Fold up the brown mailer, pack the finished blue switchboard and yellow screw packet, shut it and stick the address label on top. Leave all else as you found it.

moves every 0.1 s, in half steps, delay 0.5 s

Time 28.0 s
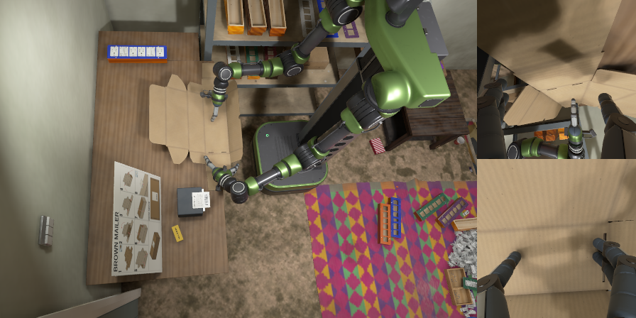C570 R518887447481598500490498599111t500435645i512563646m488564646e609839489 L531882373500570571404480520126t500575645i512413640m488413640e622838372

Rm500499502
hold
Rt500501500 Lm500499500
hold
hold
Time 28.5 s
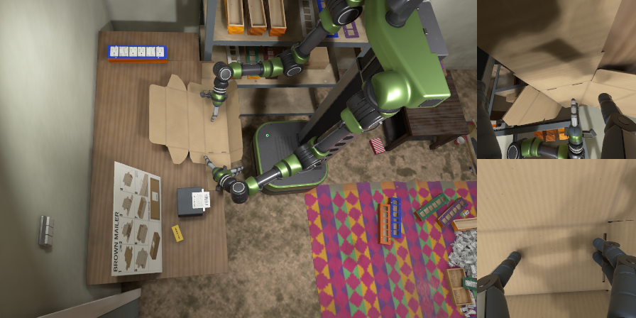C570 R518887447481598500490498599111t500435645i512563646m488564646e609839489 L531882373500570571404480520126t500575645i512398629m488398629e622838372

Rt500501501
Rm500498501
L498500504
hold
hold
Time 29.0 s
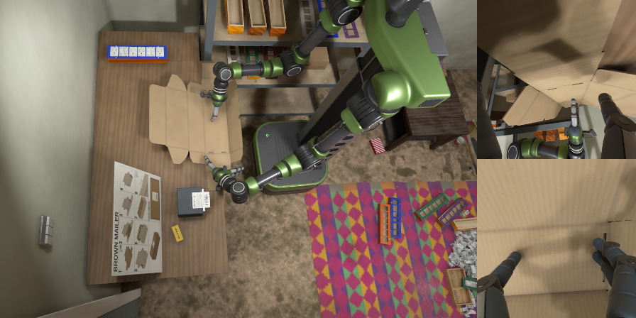C570 R518887447481598500490498599111t500436645i512563646m488564647e609839489 L531882373500570571404480520126t500575645i512396628m488396628e622838372

Rm500498502
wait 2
L496504525500502500500
Rm500497501 L493510551503506500500
L492508576503508500500
L489502585501510499500
L478488570497510500500
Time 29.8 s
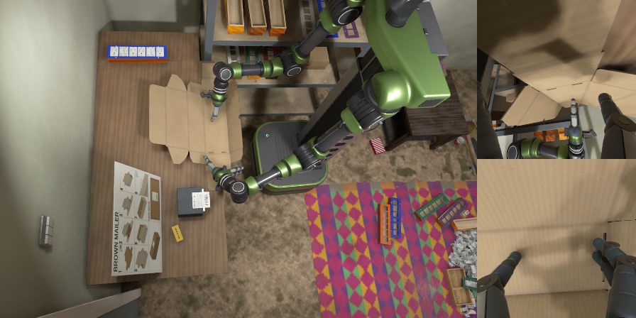C570 R518887447481598500490498599110t500436646i512563646m488564647e609839489 L530882373500570571404480520126t500575645i512396628m488396628e622838372

Rm500497501 L465476547496508501500m500499499
Rt500501500 L452468534496504501500m500502502
Rm500495501 L447468528494502500500m500505505
Rm500494501 L447470537492504500500m500507507
L452472548490506501500m500506506
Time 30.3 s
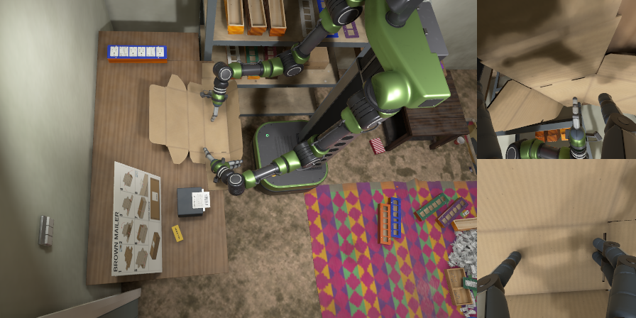C570 R518887447482598500489498599111t500436646i512563646m488565647e609839489 L529883385505570571405480526126t500575645i512396628m488392623e621838375

Rm500493502 L467482567491508503500m500499500
Rt500501501 L486496582496510501500m500495495
Rm500493503 L506512585
L518520580m500501500
Rm500492503 L517518556m500502502
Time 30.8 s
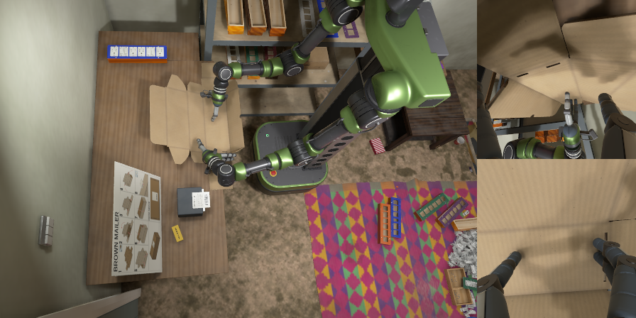C570 R518887447482598500489498599111t500436645i512563646m488565646e609839489 L519877392509573568407482532126t500575645i512396628m488397629e612835375

L509508527m500504504
L499492490500500497500m500504503
Rt500502501m500492503 L493478457499500496500m500508507
L495480433497500494500m500509508
Rm500491503 L499490421495498494500m500507507
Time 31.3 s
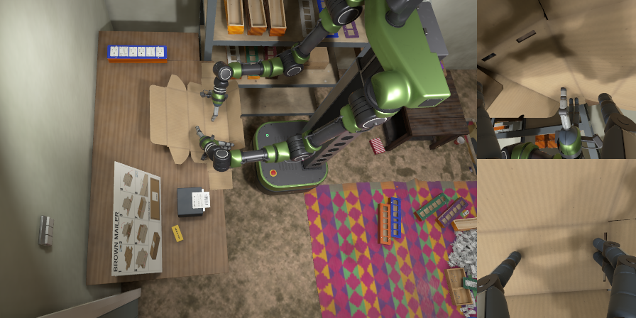C570 R518887447482598500489498599111t500436645i512563646m488564646e609839489 L519878407511574566409482536126t500575645i512396628m488394625e613836380

L507500414493498493500
L510504411492496494500m500498499
L508506413487486493500m500495496
Rm500490502 L508510413483474491500m500495495
L509512414482466490500m500496496
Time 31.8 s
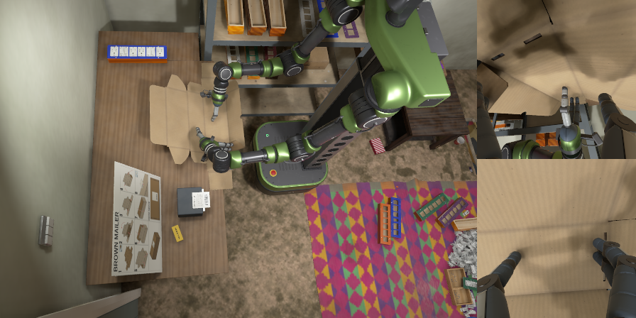C570 R518887447482598500489498599111t500436646i512563646m488564647e609839489 L519875400513575565408485537126t500575645i512396628m488401632e611835377

L509514414481464488500
L507512414479462490500
Rm500489502 L506516420479462490500
L494532453483458491500
Rt500503500 L482546490487458493500
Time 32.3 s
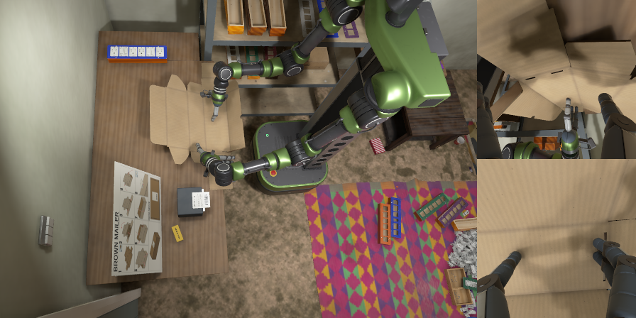C570 R518887447482598500489498599111t500435646i512563646m488564646e609839489 L521877381511579560404493526126t500575645i512396628m488398629e612835373

L480540511493470496500
Rm500488503 L487524515499484499500
Rt500503501 L492508524508498500500
L498500532517508500500
L515482533518522502500
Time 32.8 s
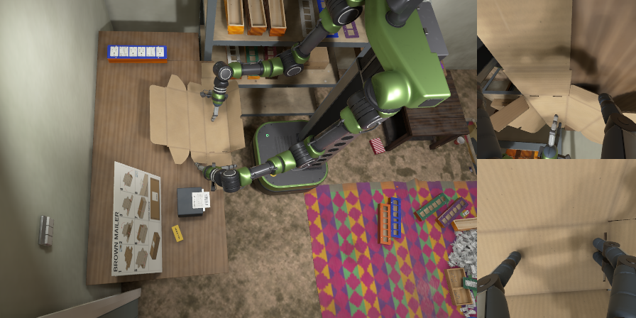C570 R518887447482598500489498599111t500435645i512563646m488564646e609839489 L520882368501586551400502499126t500575645i512396628m488397628e617836373

Rm500487503 L532464525517538503500
L542454521514550506500
Rt500503501 L543458525513558507500t500497501
Rt500503502m500486504 L532476536508554506500t500496502
L514496550504544504500t500495503
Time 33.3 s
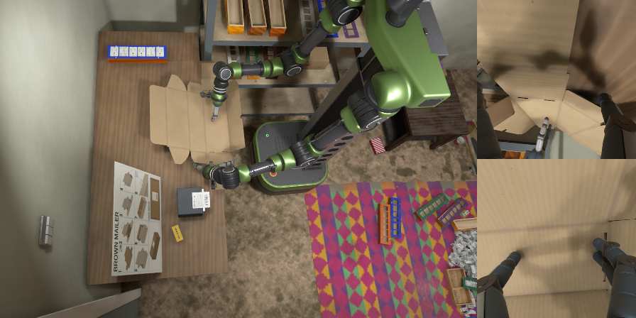C570 R518887447482598500489498599111t500435645i512563646m488564646e609839489 L519885373500583556400503496126t500575645i512396628m488397628e616836374

Rm500485504 L497516561501530501500
Rm500485503 L486528563500520500500t500496502
L485526548t500499500
Rt500504501 L491512525t500501499
L497492491502496496500
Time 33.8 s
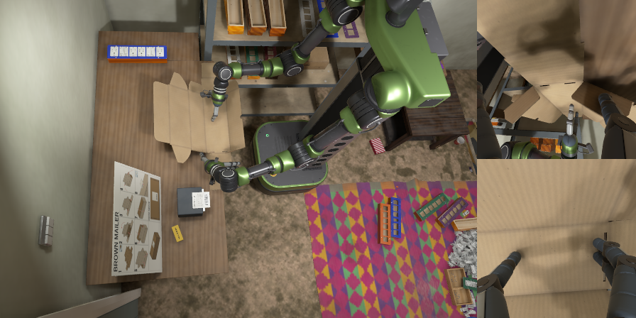C570 R518887447482598500489498599111t500436646i512563646m488564647e609839489 L526878378516579559404498529126t500575646i512396628m488397628e613835372

Rm500485503 L502474465502488493500
L493478440503474492500
L482492432504464493500
Rt500505501m500485502 L482504446504470496500
L488504470501482499500
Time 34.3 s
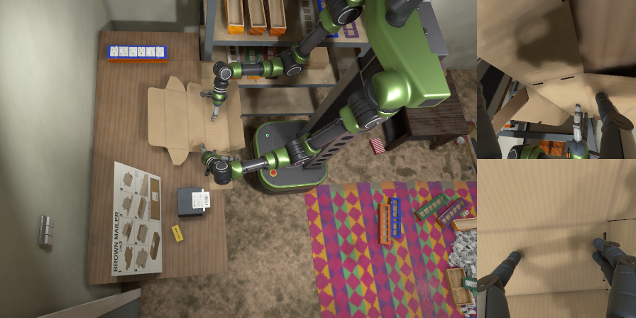C570 R518887447482598500489498599111t500435646i512563646m488564647e609839489 L524881386521579558407498537126t500572647i512396628m488397628e610834374

Rm500484502
L499500499
Rt500505501
hold
Rm500483503
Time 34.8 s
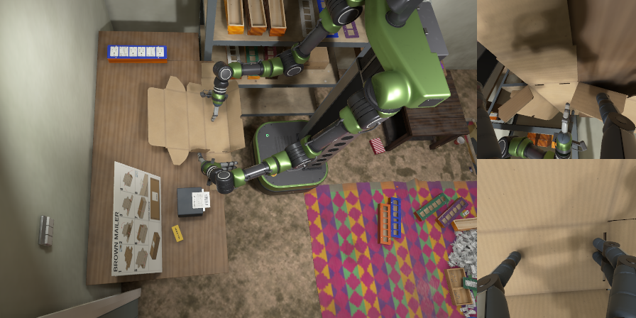C570 R518887447482598500489498599111t500435645i512563646m488564646e609839489 L522879375513576563402501520126t500573647i512396628m488397628e611834370

L501500499497502503500t500498499i500529517m500528517
Rt500506501 L512496486490510521500t500493499i500539519m500538519
Rt500506502 L522492474478522540500t500496501i500529515m500529515
Rm500482504 L526486464469528557500t500500499i500511504m500512504
L522482457461530564500t500497499i500507501m500507501
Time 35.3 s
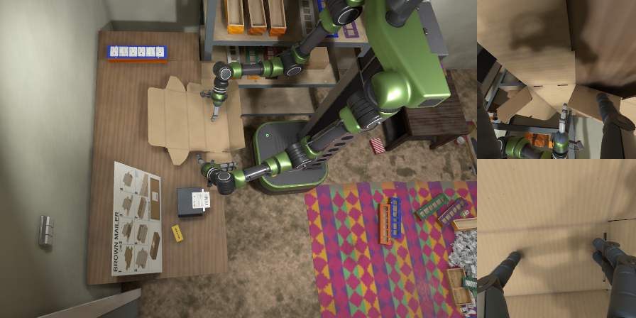C570 R518887447482598500489498599111t500435645i512563646m488564646e609839489 L522879375513576563402501519126t500573647i512396628m488397628e611834370

Rt500507502 L518482452457528565500t500498499i500505500
L513482452454526565500t500497500i500504500m500505500
L513486452454522565500t500495501i500503501m500504501
Rm500481503 L514488451452520565500t500484502i500511502m500511502
L520494451450518564500t500497500i500502500m500502500
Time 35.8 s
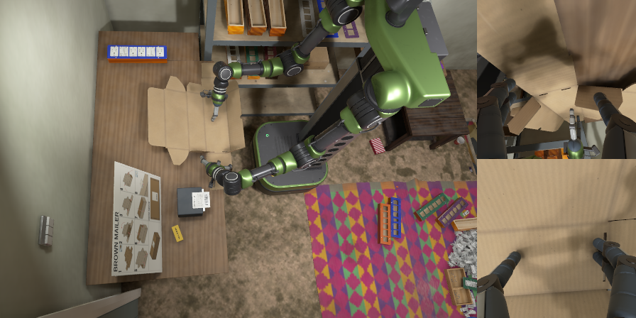C570 R518887447482598500489498599111t500435645i512563646m488564646e609839489 L525878369498587550408478533119t500568646i512432647m488432647e620837373

L525498454447516564500t500493501i500507501m500507501
L534506460447516564500t500508498i500496498m500495498
Rt500507502m500480503 L541510464447516564500
L549516473449518565500m500495499
L557522482449518565500
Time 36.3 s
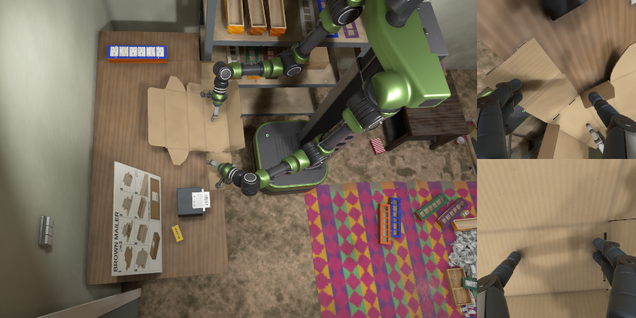C570 R518887447482598500489498599111t500435645i512563646m488564646e609839489 L527875358462590523432456558097t500556647i512441648m488442648e634842378

L567530492449518565500i500499500
Rt500508502m500480503 L574538499449518565500
L579552508446518565500
L579564513446516565500
Rm500479503 L570582516444510564500
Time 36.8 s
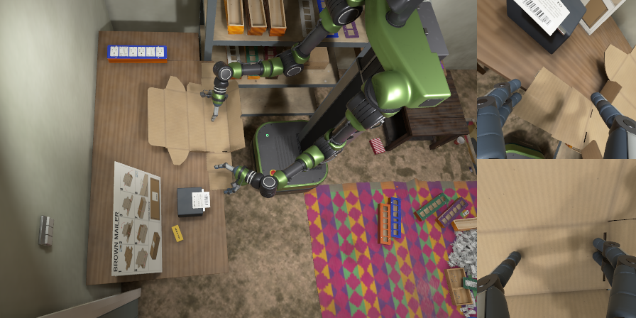C570 R518887447482598500489498599111t500435645i512563646m488564646e609839489 L535877351426568501461457581109t500563645i512438646m488437647e651843388

L555588514443506559500
L512570510458502548500
Rt500509502 L467544503475500535500
L434524500489498524500
L424514498494498517500
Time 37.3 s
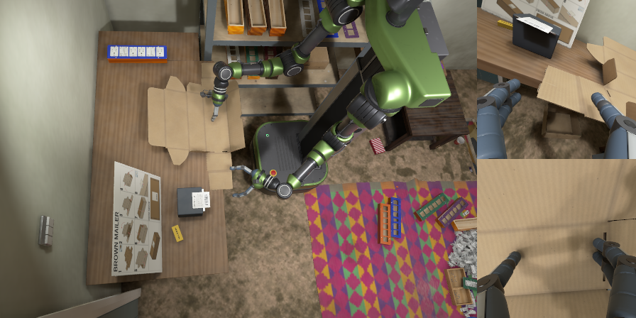C570 R518887447482598500489498599111t500435645i512563646m488564646e609839489 L550887352404526493487479597109t500564645i512437646m488437647e658842397

Rm500478503 L438498498
L459480497
L477452499496506498500
Rt500509502 L487428501495514491500
L493416510498530483500
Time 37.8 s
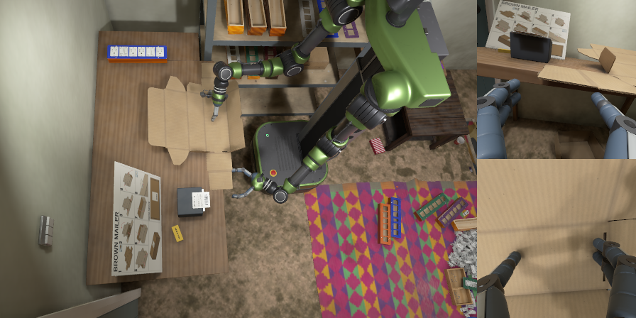C570 R518887447482598500489498599111t500435645i512563646m488564646e609839489 L545896352400499490490494599109t500564645i512437646m488437647e649843387

Rm500477503 L495418521504544475500
L486430535512548466500
Rt500510502 L475444546520546460500t500501501
L467456556521534452500
L466466560520522448500
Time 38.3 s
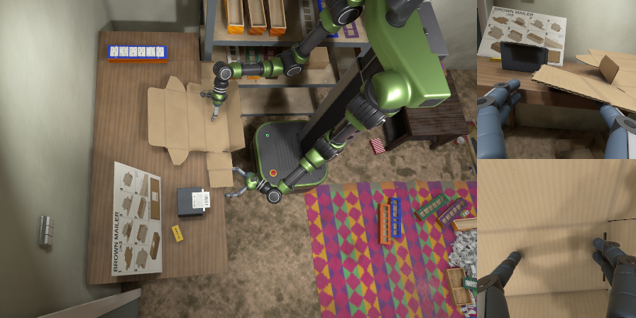C570 R518887447482598500489498599111t500435645i512563646m488564646e609839489 L539887353400501497497497600109t500564645i512437646m488437647e649843387

Rm500476503 L467476561514512448500
L470484561510508452500t500501499
L474494566505504462500
L478502564501502472500t500502499
Rt500510502 L486504549
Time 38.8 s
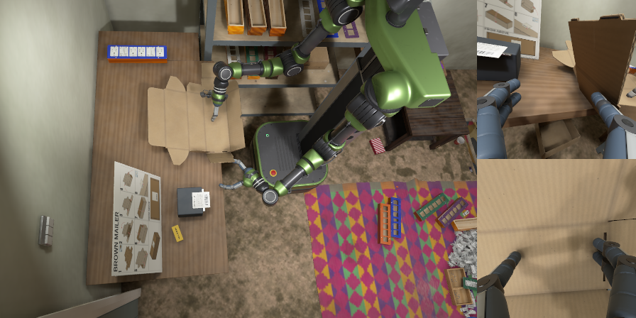C570 R518887447482598500489498599111t500436645i512563646m488564646e609839489 L535876362407527526522482596109t500564646i512437646m488437647e646843384

Rm500475503 L495502521
L511500473498500510500
L523500434495498521500t500503499
L533508419491498522500
Rt500511502 L536516425484498518500
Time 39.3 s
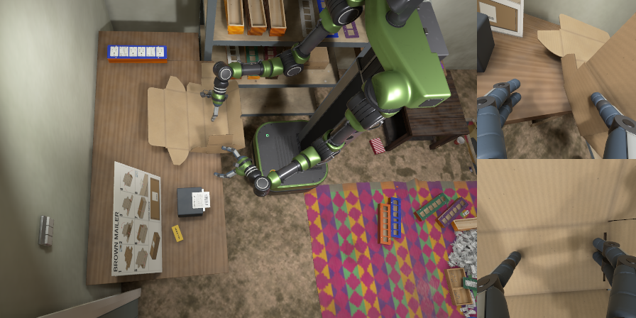C570 R518887447482598500489498599111t500435645i512563646m488564646e609839489 L530875375418549531520474594109t500563646i512437646m488437647e645843385

L536524433480500514500
Rm500474503 L536524442479500509500
L542512454482500501500t500499500
L550498469486498491500
L557488479488498484500
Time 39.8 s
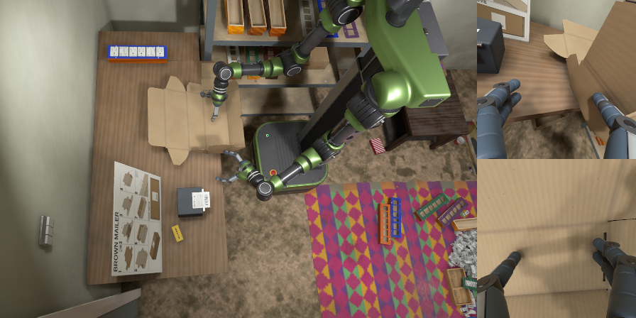C570 R518887447482598500489498599111t500435645i512563646m488564646e609839489 L534876364414541528521480596111t500565645i512437646m488437647e645843384

L555478489488498481500
Rt500511503m500473503 L538450517485494487500
L517418547480490491500
L492392568476490495500
L473382573475490496500
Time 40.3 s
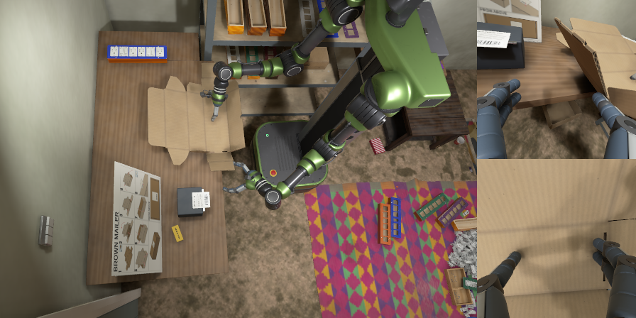C570 R518887447482598500489498599111t500436645i512563646m488564646e609839489 L544878355413545523521491597111t500565645i512437646m488437647e648843386

L454384574476490495500
L440394576478488494500
L428414587485486490500
L419440598491484484500
L422478610499484476500
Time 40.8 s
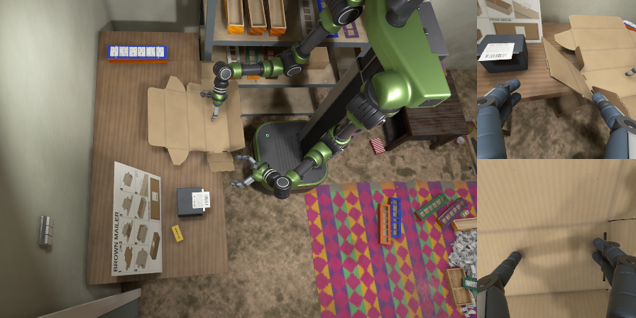C570 R518887447482598500489498599111t500436646i512563646m488563647e609839489 L547862362416554511515504599110t500565645i512437646m488437647e657843393

L427514615507482469500
Rt500512502 L443550612509482463500
L457578606512482458500
Rm500473502 L472598595513484455500
L482612583511484454500
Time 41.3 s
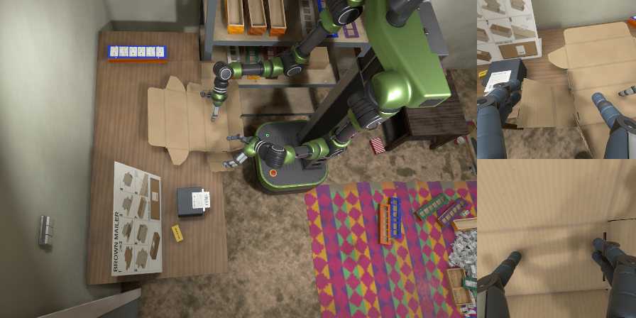C570 R518887447482598500489498599111t500436646i512563646m488563647e609839489 L533847380422562496506514599110t500565645i512437646m488437647e651843387

L487622568510484455500
L491626552508486459500
R506522503 L495612535505490470500
R504518502m500474503 L497590523
R504514502t500511502 L500566511
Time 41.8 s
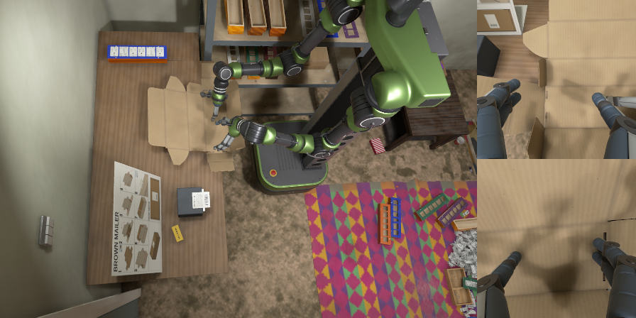C570 R518887447482598500489498599110t500436646i512563646m488563646e609839489 L524862401444582493496506600110t500565645i512437646m488437647e638842387

R504510502 L500548506501500499500
L500528503
Rt500506501m500479502 L501514501
Rm500482501 Lt500499501
Rt500502500m500485501
